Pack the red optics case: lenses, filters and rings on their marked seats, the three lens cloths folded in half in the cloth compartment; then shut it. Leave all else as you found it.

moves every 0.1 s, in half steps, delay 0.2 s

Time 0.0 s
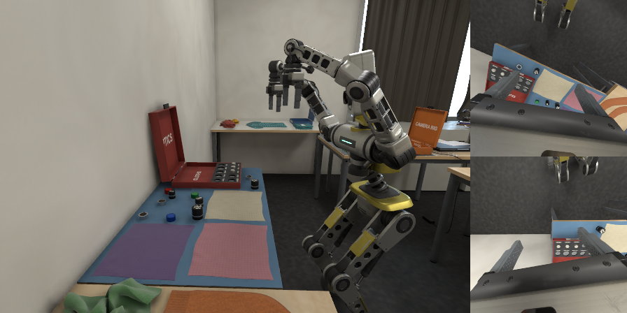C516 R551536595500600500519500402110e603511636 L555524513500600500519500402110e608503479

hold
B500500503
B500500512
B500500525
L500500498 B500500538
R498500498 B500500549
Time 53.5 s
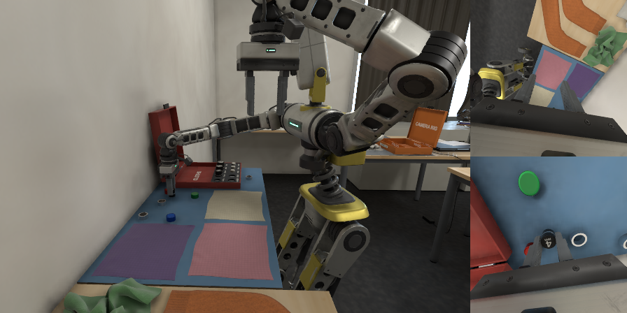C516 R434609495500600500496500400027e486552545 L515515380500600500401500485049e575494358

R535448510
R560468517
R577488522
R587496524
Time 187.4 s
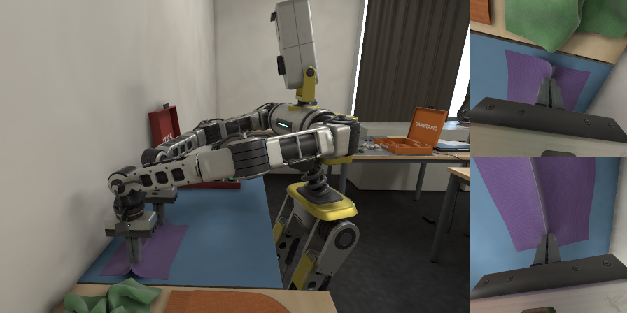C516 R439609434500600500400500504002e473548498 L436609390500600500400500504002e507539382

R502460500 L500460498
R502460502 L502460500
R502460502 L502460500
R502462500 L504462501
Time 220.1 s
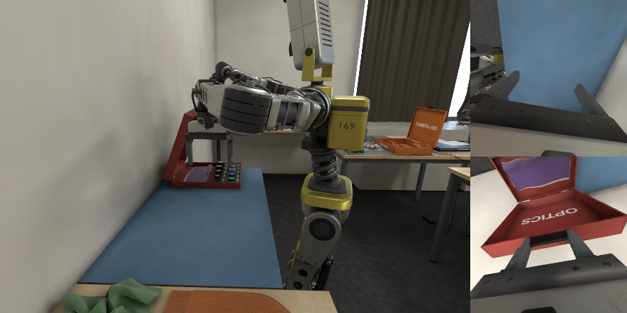C516 R457533555445583502496500400070e544509593 L481560436500600500401500512110e505511369

R553524497499500494500
R551526499499500494500
R549528499499500494500
R549530499499500494500
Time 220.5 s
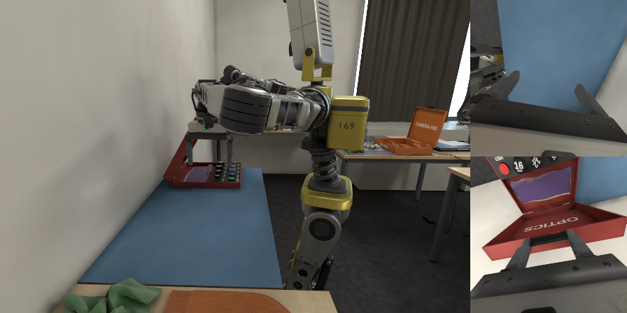C516 R468538555448586502496500400070e551511597 L481560436500600500401500512110e505511369

R547532498499500494500
R543530498499500494500
R537526498
R525520498
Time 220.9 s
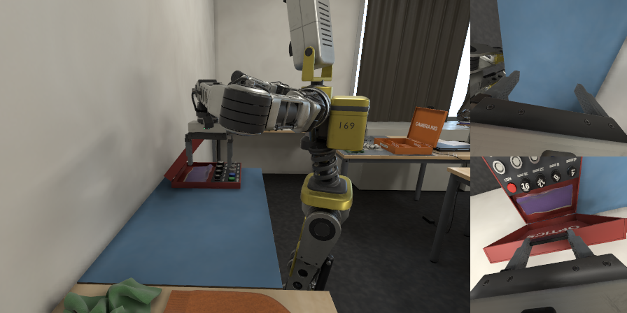C516 R478545554451587502496500400070e557514600 L481560436500600500401500512110e505511369

R516512499
hold
R504498499
hold
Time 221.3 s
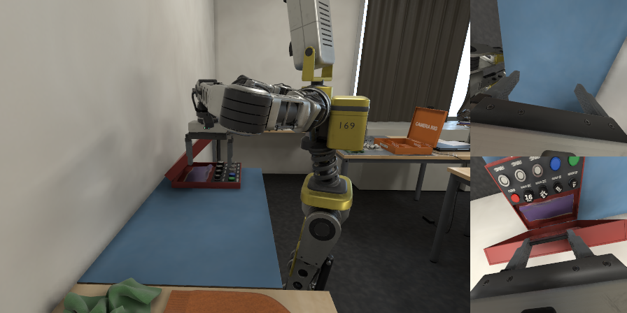C516 R484550554453588502496500400070e561516602 L481560436500600500401500512110e505511369

hold
R506500499
R511506498
R518514499
R525522498498500498500
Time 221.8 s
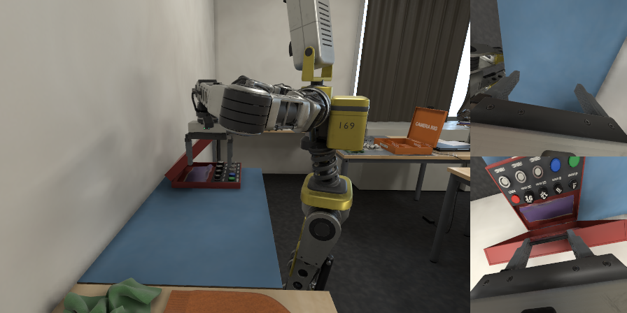C516 R484550554453588502496500400070e561516602 L481560436500600500401500512110e505511369

R531528497
R535534498
R535538498498500498500
R535540498499500496500
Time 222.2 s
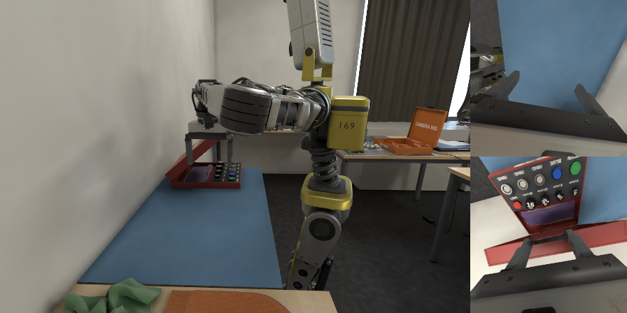C516 R489555554453588502496500400070e565518604 L481560436500600500401500512110e505511369

R533540498
R531540497
R529544497
R529542497
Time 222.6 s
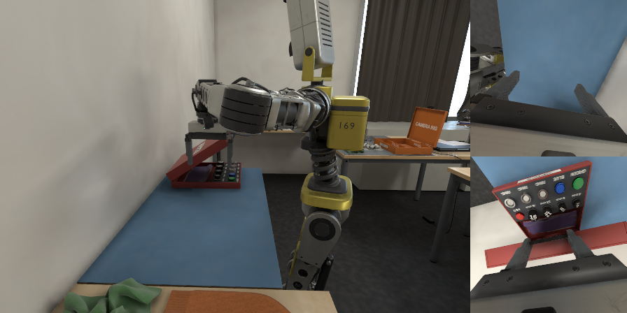C516 R495564554454589502496500400070e570522605 L481560436500600500401500512110e505511369

R525542498499500496500
R525544498
R523546498
R523546498
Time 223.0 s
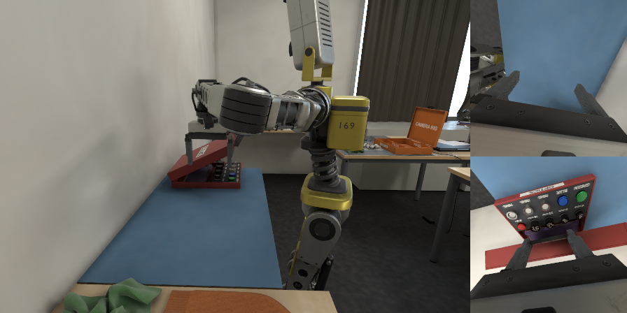C516 R501573554455589502496500400070e574525606 L481560436500600500401500512110e505511369

R519546497
R519548497
R517548497
R514548499
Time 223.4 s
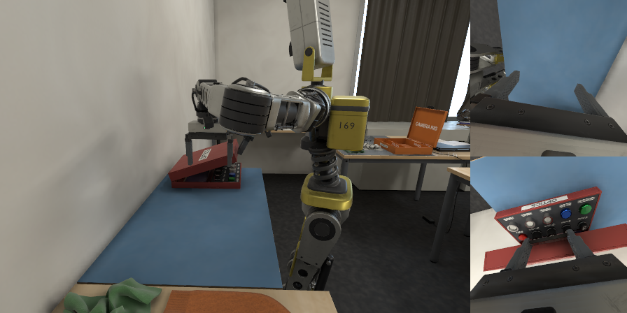C516 R505583554455589502496500400070e578529606 L481560436500600500401500512110e505511369

R513548498500500500500
R511548498
R509544497498500500500
R507536497e498508500
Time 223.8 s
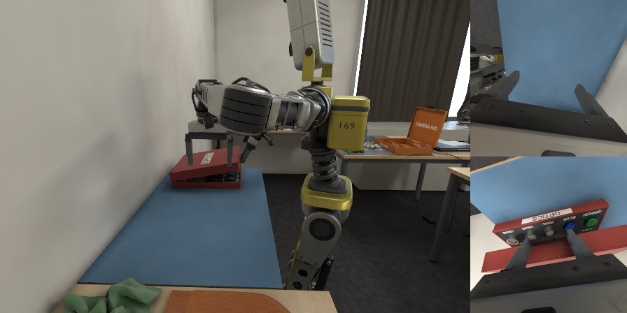C516 R507594554455589502496500400070e580533606 L481560436500600500401500512110e505511369

R507526497500500500500
R505516497
hold
hold
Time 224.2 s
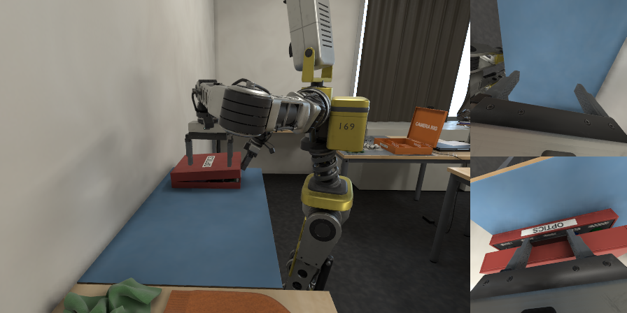C516 R508602554454589502496500400070e580536605 L481560436500600500401500512110e505512369

hold
R502502498
hold
R502504498498500500500
R502508498
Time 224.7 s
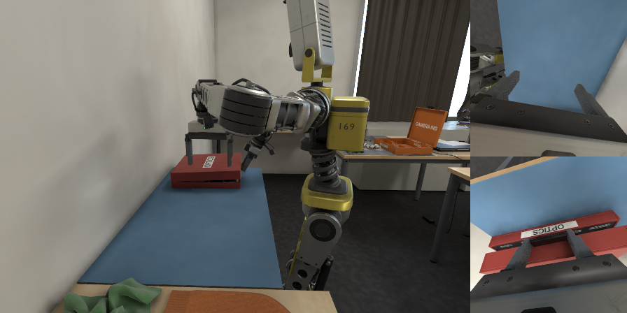C516 R509603554453588502496500400070e580536605 L481560436500600500401500512110e505512369

R504510499
R503510496
R503510496
R502510498
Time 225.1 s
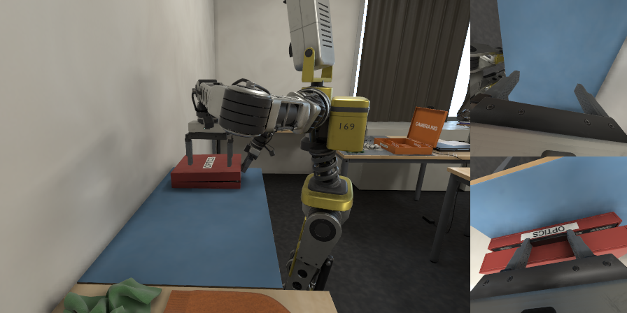C516 R509604554453588502496500400070e580537605 L481560436500600500401500512110e505512369

R502508498
hold
hold
R502500498
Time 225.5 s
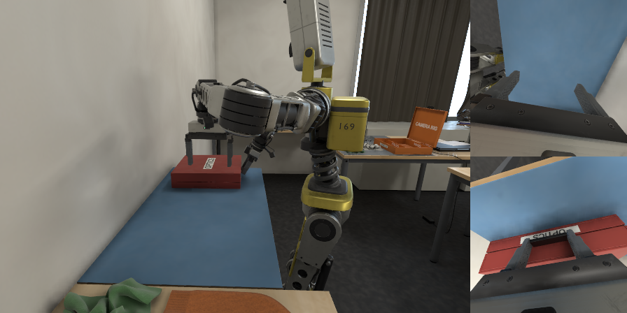C516 R509606554453588502497500400070e580538605 L481560436500600500401500512110e505512369

hold
hold
R502502498
hold
R502504498
hold
hold
R502506498500500500525
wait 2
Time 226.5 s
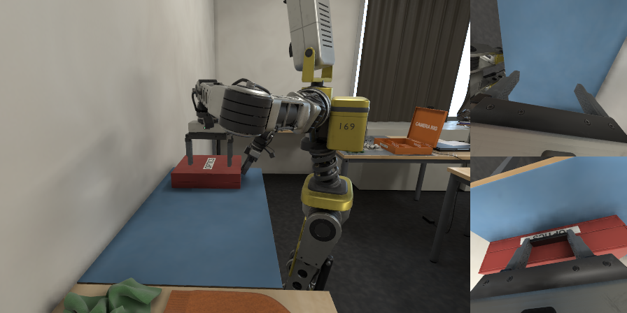C516 R509607554453588501497500400075e580538605 L481560436500600500401500512110e505512369

hold
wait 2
R502496500501500496515
R504490499499500494500
R508480499500500490500
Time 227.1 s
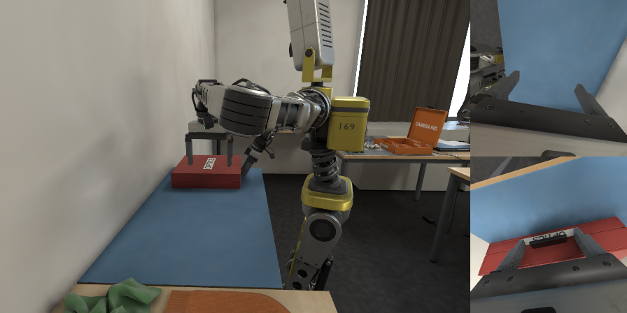C516 R509607553453588501497500400095e580538605 L481560436500600500401500512110e505512369

R512470500500500486500
R511460504499500482500
R511456508500500480500
R507452516500500478500
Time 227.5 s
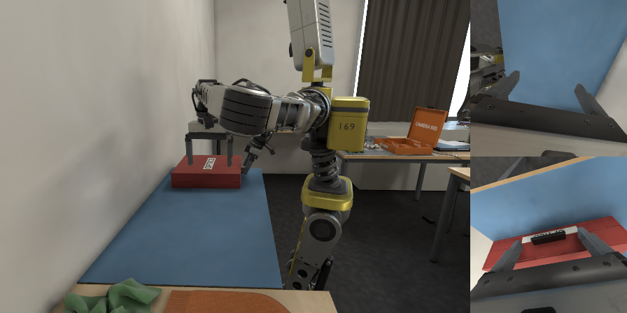C516 R511603553460591501496500400110e579536605 L481560436500600500401500512110e505512369

R504450521500500478500
R502448525500500478500
R499448526500500478500
R497448526498500477500
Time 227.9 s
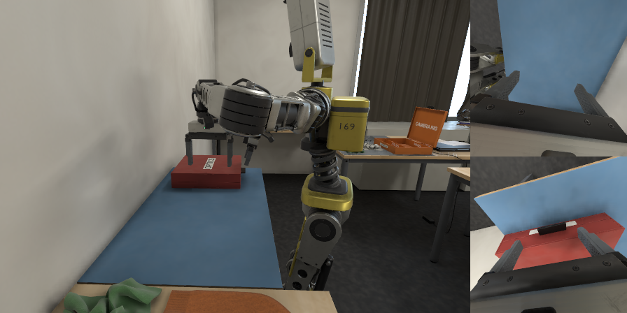C516 R513593556474597501496500400110e578530606 L481560436500600500401500512110e505512369

R499450526500500478500
R500454522500500480500
R500460520499500484500
R500472514500500488500
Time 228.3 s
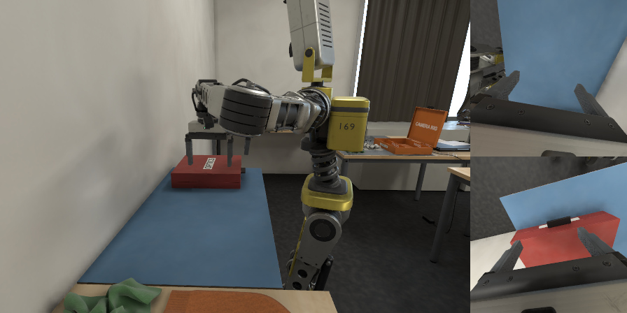C516 R513582562490600500496500400110e575525606 L481560436500600500401500512110e505512369

R499484508501500492500
R499494504
hold
hold
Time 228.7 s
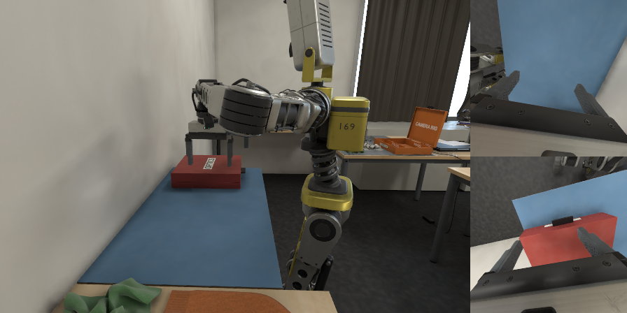C516 R513575565500600500497500400110e572523606 L481560436500600500401500512110e505512369

hold
hold
hold
hold
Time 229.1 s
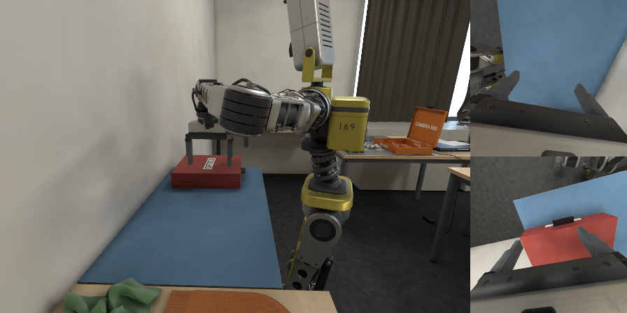C516 R513575565500600500496500400110e572523606 L481560436500600500401500512110e505512369

hold
hold
hold
hold
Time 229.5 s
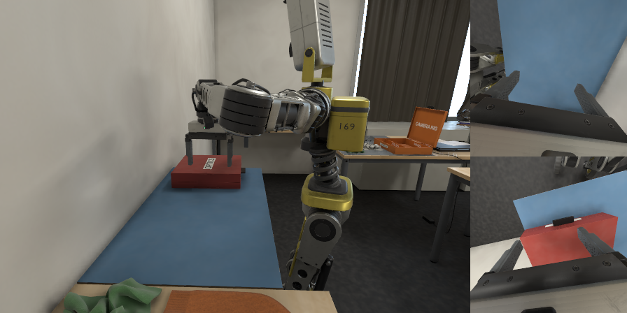C516 R513575565500600500496500400110e572523606 L481560436500600500401500512110e505512369

done
